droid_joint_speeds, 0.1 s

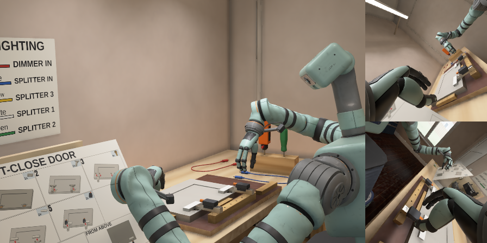R joints 78 66 -41 118 130 -85 9, 444 -100 128, 2 2 -100, 9 100 2, 36, tips 12 15 104, 18 63 105, 4 64 105. L joints 26 52 26 107 140 -92 -13, 480 308 146, 29 -57 -77, -34 69 -64, 22, tips 13 -22 104, 18 -56 105, 4 -57 106. Torso joints 163. Base. Camera -233 1136 490, 60 -79 -15, -80 -60 -2

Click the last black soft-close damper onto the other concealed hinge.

[-0.03, 0.70, 0.19, 0.43, 0.04, 0.18, 0.64, 0.55, 0.000, 0.000, 0.000, 0.000, 0.000, 0.000, 0.000, 0.000, 0.000, 0.01, 0.00, 0.00, -0.02, 0.01, -0.01, -0.01, 0.73, 0.000, 0.000, 0.000, 0.000, 0.000, 0.000, 0.000, 0.000, 0.000, 0.000, 0.000, 0.000, 0.00]
